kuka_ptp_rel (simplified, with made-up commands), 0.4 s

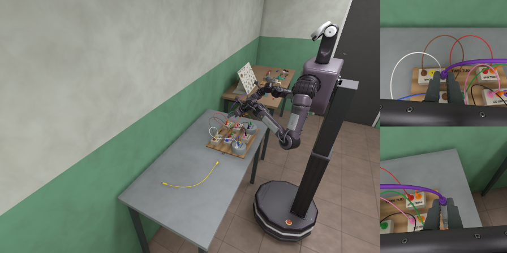R joints -5 21 -24 120 15 -64 17, 527 -167 270, 73 0 -68, 0 -100 0, 11. L joints -5 19 -23 120 18 -65 12, 526 161 271, 73 0 -69, -1 -100 -1, 11. Torso joints 910. Base. Camera -73 1411 1095, 52 -65 -56, -80 -60 -4

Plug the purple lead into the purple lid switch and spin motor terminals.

R: PTP_REL {A1 0.19, A2 0.10, A3 -0.28, A4 -0.08, A5 0.26, A6 -0.08, A7 -0.02}
R: GRIP(0.0)
L: PTP_REL {A1 -0.14, A2 -0.19, A3 0.33, A4 -0.02, A5 -0.34, A6 0.07, A7 0.00}
L: GRIP(5.9)
SET_base({forward -15.0, left -35.8, turn_left -0.23})
